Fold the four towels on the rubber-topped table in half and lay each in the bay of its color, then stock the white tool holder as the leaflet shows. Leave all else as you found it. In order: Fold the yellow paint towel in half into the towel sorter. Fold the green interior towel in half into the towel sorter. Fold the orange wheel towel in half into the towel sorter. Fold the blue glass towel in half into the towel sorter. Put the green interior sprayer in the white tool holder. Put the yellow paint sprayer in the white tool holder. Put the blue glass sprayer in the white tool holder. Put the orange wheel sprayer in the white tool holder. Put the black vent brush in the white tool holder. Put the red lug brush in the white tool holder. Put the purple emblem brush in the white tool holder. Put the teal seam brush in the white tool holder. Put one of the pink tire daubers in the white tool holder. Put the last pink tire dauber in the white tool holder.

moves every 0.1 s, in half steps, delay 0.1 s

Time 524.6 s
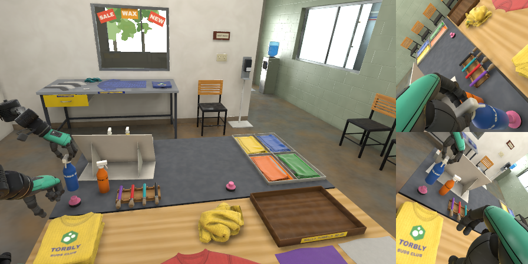C524 R390624388508599513505487599044t515517624i524576626m506577625r490540566l479539560e315603324 L355635475499599513401500486012t516465623i524438625m506438624r490457556l478458551e271600525

R497500546498492503500 L454488509502504501500
R497500550496492502500 L454490513501504503500
R496500554496492502500 L453490518499504502500i497516494
R495500561497490505500 L450490523500506500500
R494500565497490505500 L448490526500506500500
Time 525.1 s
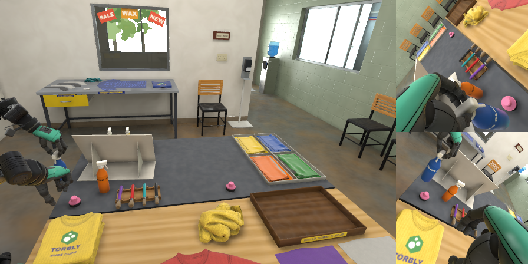C524 R389625401505599510498490599044t515517624i524576626m506577625r490540566l479539560e325608329 L342632479499599514401501490012t516465623i523438625m506438624r490457556l478458551e263600533

R494502570495490504500 L450492530499506502500
R496502571495488504500 L450492530499506502500
R496500571498488503500e547526560 L451490533500506500500
R494500570498490503500 L451492536500506500500
R492500568496490502500 L451492536500506500500
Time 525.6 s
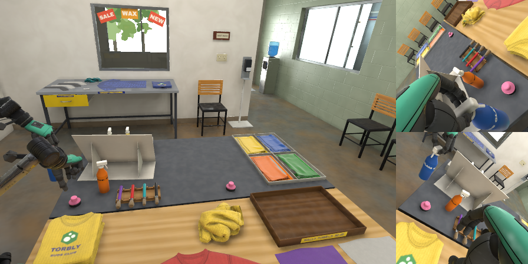C524 R389625420499600507488493599044t515517624i524576626m506577625r490540566l479539560e340618344 L329631488501599514400501496012t516465623i522438625m506438624r490457556l478458551e250602542

R492502568495490504500 L453494537501506503500
R494504565498492503500 L457494539501506503500
R497504562498492503500 L459494538500506500500
R494502558496492502500 L461494535500506500500
R493502560497492501500 L463494536500506500500e443504509
